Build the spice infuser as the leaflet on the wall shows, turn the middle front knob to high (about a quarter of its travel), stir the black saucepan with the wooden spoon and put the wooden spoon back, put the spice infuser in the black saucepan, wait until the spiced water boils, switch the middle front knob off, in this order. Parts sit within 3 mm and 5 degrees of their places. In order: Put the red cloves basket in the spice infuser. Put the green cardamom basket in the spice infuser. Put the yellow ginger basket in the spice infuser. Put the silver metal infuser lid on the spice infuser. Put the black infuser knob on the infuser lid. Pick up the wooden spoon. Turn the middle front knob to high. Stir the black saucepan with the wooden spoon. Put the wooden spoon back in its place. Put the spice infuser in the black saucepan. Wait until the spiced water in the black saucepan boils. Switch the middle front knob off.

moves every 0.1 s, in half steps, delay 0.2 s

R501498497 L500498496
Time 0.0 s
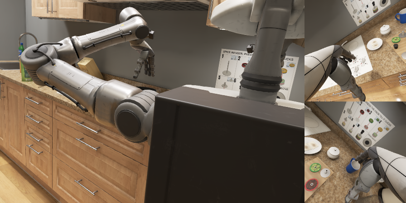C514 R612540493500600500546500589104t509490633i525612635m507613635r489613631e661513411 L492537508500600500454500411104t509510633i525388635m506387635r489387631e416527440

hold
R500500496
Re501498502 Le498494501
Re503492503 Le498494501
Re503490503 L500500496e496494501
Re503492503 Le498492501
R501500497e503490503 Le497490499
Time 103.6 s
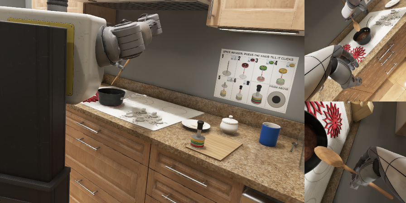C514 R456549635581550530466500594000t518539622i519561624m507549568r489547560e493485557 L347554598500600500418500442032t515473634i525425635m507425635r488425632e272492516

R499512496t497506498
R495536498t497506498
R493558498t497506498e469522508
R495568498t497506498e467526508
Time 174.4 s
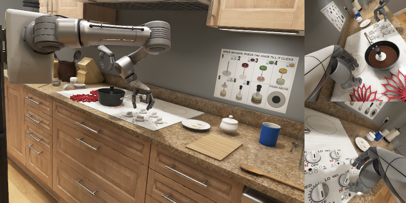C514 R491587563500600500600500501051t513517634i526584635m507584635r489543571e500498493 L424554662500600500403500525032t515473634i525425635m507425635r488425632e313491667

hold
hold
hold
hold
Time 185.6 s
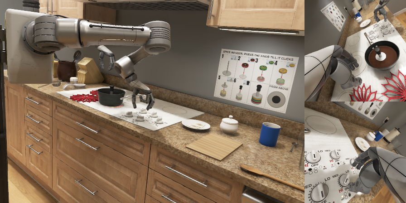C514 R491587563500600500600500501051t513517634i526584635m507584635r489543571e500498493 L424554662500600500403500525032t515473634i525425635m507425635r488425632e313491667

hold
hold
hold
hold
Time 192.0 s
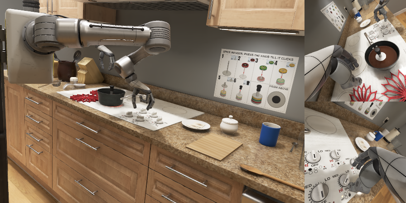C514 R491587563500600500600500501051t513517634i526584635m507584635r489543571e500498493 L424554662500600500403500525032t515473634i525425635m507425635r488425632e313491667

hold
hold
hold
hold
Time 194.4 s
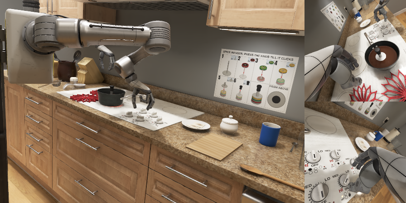C514 R491587563500600500600500501051t513517634i526584635m507584635r489543571e500498493 L424554662500600500403500525032t515473634i525425635m507425635r488425632e313491667

hold
hold
hold
hold
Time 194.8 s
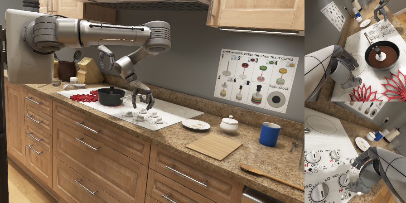C514 R491587563500600500600500501051t513517634i526584635m507584635r489543571e500498493 L424554662500600500403500525032t515473634i525425635m507425635r488425632e313491667

hold
hold
hold
hold
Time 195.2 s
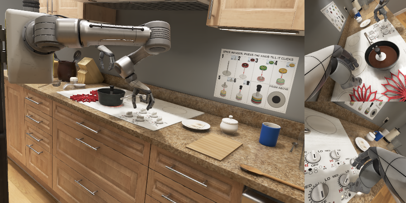C514 R491587563500600500600500501051t513517634i526584635m507584635r489543571e500498493 L424554662500600500403500525032t515473634i525425635m507425635r488425632e313491667

hold
hold
hold
hold
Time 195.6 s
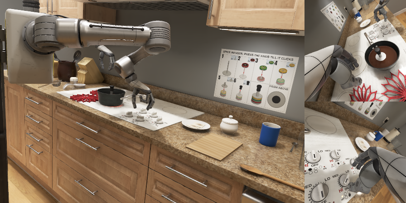C514 R491587563500600500600500501051t513517634i526584635m507584635r489543571e500498493 L424554662500600500403500525032t515473634i525425635m507425635r488425632e313491667

hold
hold
hold
hold
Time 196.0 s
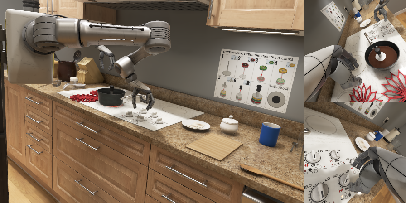C514 R491587563500600500600500501051t513517634i526584635m507584635r489543571e500498493 L424554662500600500403500525032t515473634i525425635m507425635r488425632e313491667

hold
hold
hold
hold
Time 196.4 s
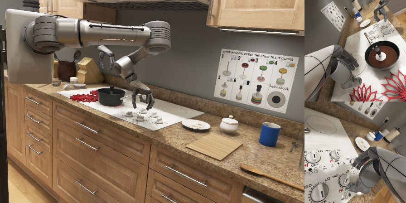C514 R491587563500600500600500501051t513517634i526584635m507584635r489543571e500498493 L424554662500600500403500525032t515473634i525425635m507425635r488425632e313491667

hold
hold
hold
hold
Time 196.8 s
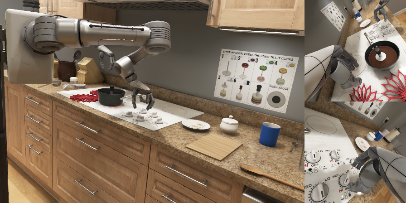C514 R491587563500600500600500501051t513517634i526584635m507584635r489543571e500498493 L424554662500600500403500525032t515473634i525425635m507425635r488425632e313491667

hold
hold
hold
hold
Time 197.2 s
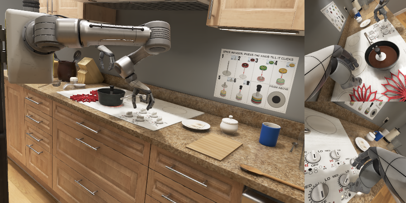C514 R491587563500600500600500501051t513517634i526584635m507584635r489543571e500498493 L424554662500600500403500525032t515473634i525425635m507425635r488425632e313491667

hold
hold
hold
hold
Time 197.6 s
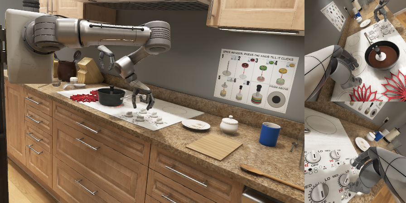C514 R491587563500600500600500501051t513517634i526584635m507584635r489543571e500498493 L424554662500600500403500525032t515473634i525425635m507425635r488425632e313491667

hold
hold
hold
hold
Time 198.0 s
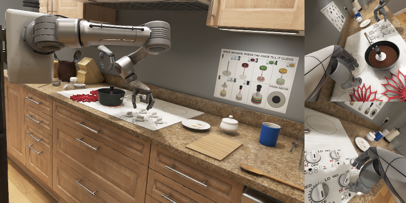C514 R491587563500600500600500501051t513517634i526584635m507584635r489543571e500498493 L424554662500600500403500525032t515473634i525425635m507425635r488425632e313491667

hold
hold
hold
hold
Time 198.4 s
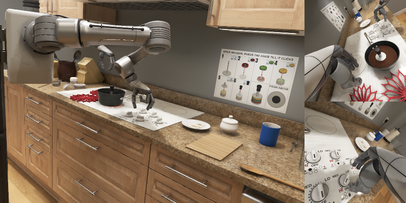C514 R491587563500600500600500501051t513517634i526584635m507584635r489543571e500498493 L424554662500600500403500525032t515473634i525425635m507425635r488425632e313491667

hold
hold
hold
hold
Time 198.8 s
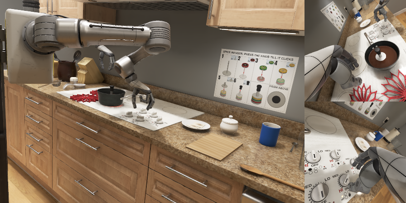C514 R491587563500600500600500501051t513517634i526584635m507584635r489543571e500498493 L424554662500600500403500525032t515473634i525425635m507425635r488425632e313491667

hold
hold
hold
hold
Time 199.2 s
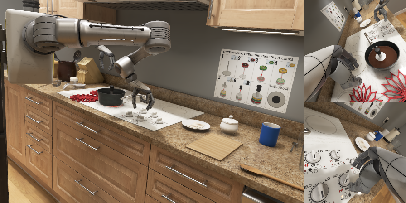C514 R491587563500600500600500501051t513517634i526584635m507584635r489543571e500498493 L424554662500600500403500525032t515473634i525425635m507425635r488425632e313491667

hold
hold
hold
hold
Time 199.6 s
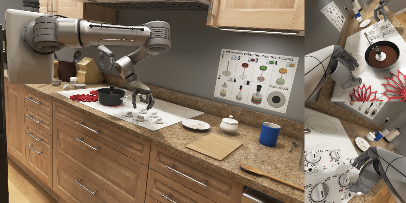C514 R491587563500600500600500501051t513517634i526584635m507584635r489543571e500498493 L424554662500600500403500525032t515473634i525425635m507425635r488425632e313491667

hold
hold
hold
hold
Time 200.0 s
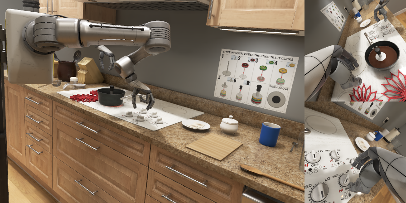C514 R491587563500600500600500501051t513517634i526584635m507584635r489543571e500498493 L424554662500600500403500525032t515473634i525425635m507425635r488425632e313491667

hold
hold
hold
hold
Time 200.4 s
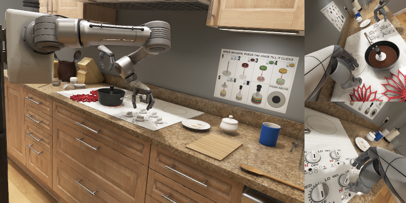C514 R491587563500600500600500501051t513517634i526584635m507584635r489543571e500498493 L424554662500600500403500525032t515473634i525425635m507425635r488425632e313491667

hold
hold
hold
hold
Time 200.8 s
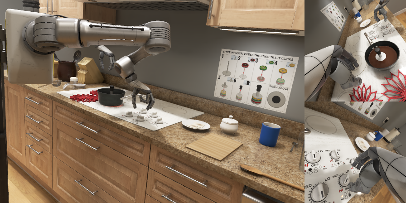C514 R491587563500600500600500501051t513517634i526584635m507584635r489543571e500498493 L424554662500600500403500525032t515473634i525425635m507425635r488425632e313491667

hold
hold
hold
hold
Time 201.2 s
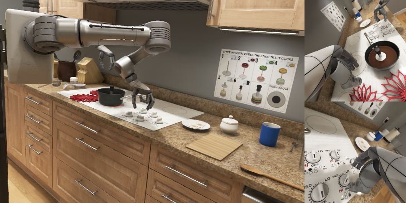C514 R491587563500600500600500501051t513517634i526584635m507584635r489543571e500498493 L424554662500600500403500525032t515473634i525425635m507425635r488425632e313491667

hold
hold
hold
hold
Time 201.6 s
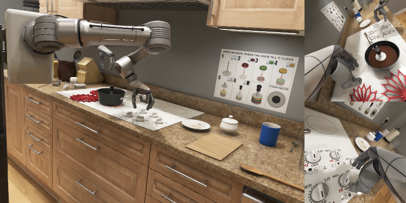C514 R491587563500600500600500501051t513517634i526584635m507584635r489543571e500498493 L424554662500600500403500525032t515473634i525425635m507425635r488425632e313491667

hold
hold
hold
hold
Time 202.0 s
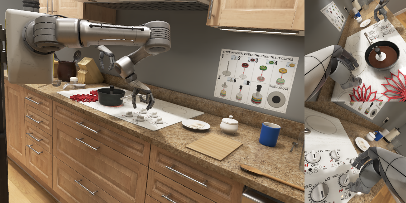C514 R491587563500600500600500501051t513517634i526584635m507584635r489543571e500498493 L424554662500600500403500525032t515473634i525425635m507425635r488425632e313491667

hold
hold
hold
hold
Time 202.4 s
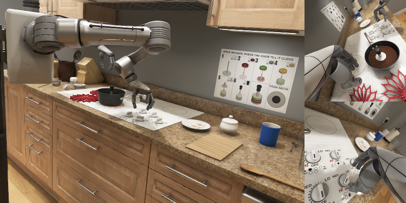C514 R491587563500600500600500501051t513517634i526584635m507584635r489543571e500498493 L424554662500600500403500525032t515473634i525425635m507425635r488425632e313491667

hold
hold
hold
hold
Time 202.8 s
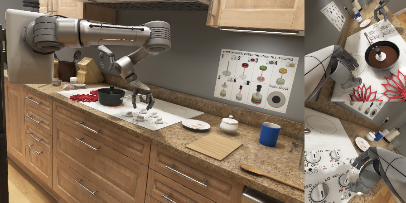C514 R491587563500600500600500501051t513517634i526584635m507584635r489543571e500498493 L424554662500600500403500525032t515473634i525425635m507425635r488425632e313491667

hold
hold
hold
hold
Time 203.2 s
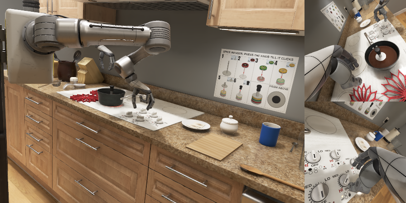C514 R491587563500600500600500501051t513517634i526584635m507584635r489543571e500498493 L424554662500600500403500525032t515473634i525425635m507425635r488425632e313491667

hold
hold
hold
hold
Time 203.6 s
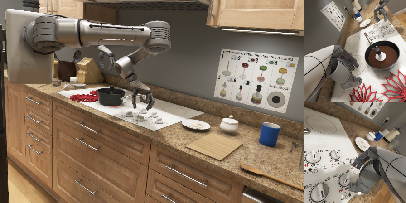C514 R491587563500600500600500501051t513517634i526584635m507584635r489543571e500498493 L424554662500600500403500525032t515473634i525425635m507425635r488425632e313491667

hold
hold
hold
hold
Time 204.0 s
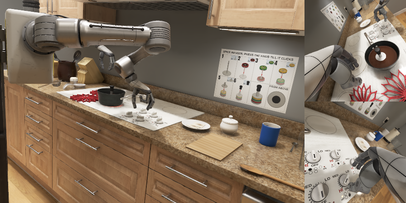C514 R491587563500600500600500501051t513517634i526584635m507584635r489543571e500498493 L424554662500600500403500525032t515473634i525425635m507425635r488425632e313491667

hold
hold
hold
hold
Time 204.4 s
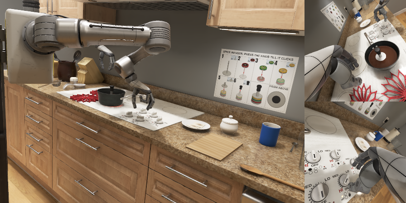C514 R491587563500600500600500501051t513517634i526584635m507584635r489543571e500498493 L424554662500600500403500525032t515473634i525425635m507425635r488425632e313491667

hold
hold
hold
hold
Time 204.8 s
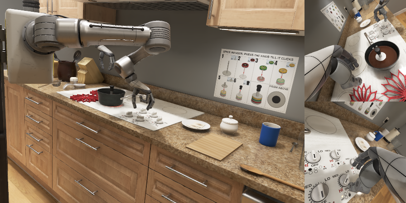C514 R491587563500600500600500501051t513517634i526584635m507584635r489543571e500498493 L424554662500600500403500525032t515473634i525425635m507425635r488425632e313491667

hold
hold
hold
hold
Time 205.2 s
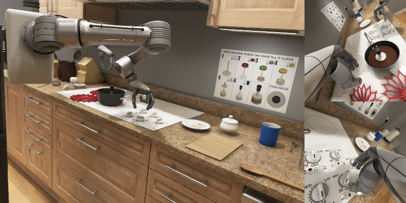C514 R491587563500600500600500501051t513517634i526584635m507584635r489543571e500498493 L424554662500600500403500525032t515473634i525425635m507425635r488425632e313491667

hold
hold
hold
hold
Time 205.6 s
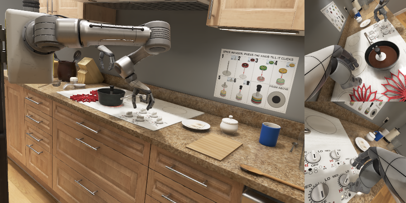C514 R491587563500600500600500501051t513517634i526584635m507584635r489543571e500498493 L424554662500600500403500525032t515473634i525425635m507425635r488425632e313491667

hold
hold
hold
hold
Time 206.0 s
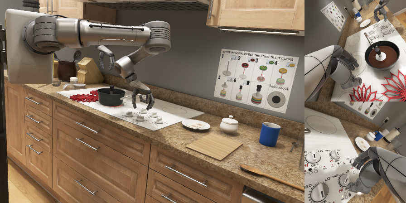C514 R491587563500600500600500501051t513517634i526584635m507584635r489543571e500498493 L424554662500600500403500525032t515473634i525425635m507425635r488425632e313491667

hold
hold
hold
hold
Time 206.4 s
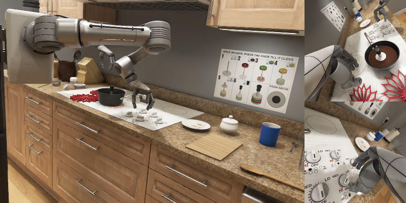C514 R491587563500600500600500501051t513517634i526584635m507584635r489543571e500498493 L424554662500600500403500525032t515473634i525425635m507425635r488425632e313491667

hold
hold
hold
hold
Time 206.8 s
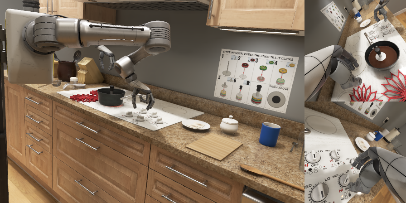C514 R491587563500600500600500501051t513517634i526584635m507584635r489543571e500498493 L424554662500600500403500525032t515473634i525425635m507425635r488425632e313491667

hold
hold
hold
hold
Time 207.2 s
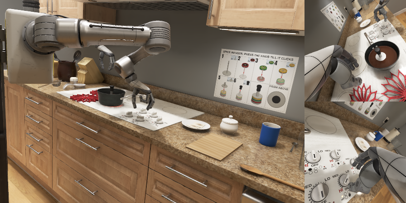C514 R491587563500600500600500501051t513517634i526584635m507584635r489543571e500498493 L424554662500600500403500525032t515473634i525425635m507425635r488425632e313491667

hold
hold
hold
hold
